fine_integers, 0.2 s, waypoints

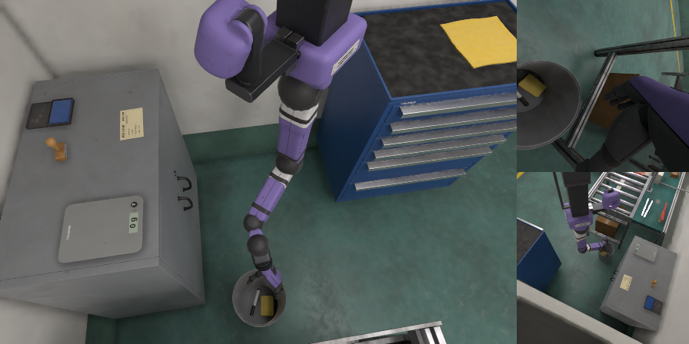R 345 166 477, 60 -5 -80, -39 86 -34, 93, tips 15 -10 122, 21 103 119, 4 105 123, -13 106 119, -29 102 98. Camera 519 279 1762, -38 -30 -87, -63 78 0
34501,16580,47735,-6502,24361,-2778,9310,1471,-1006,12181,2129,10320,11913,409,10535,12280,-1277,10561,11930,-2870,10165,9836

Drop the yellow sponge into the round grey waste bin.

done
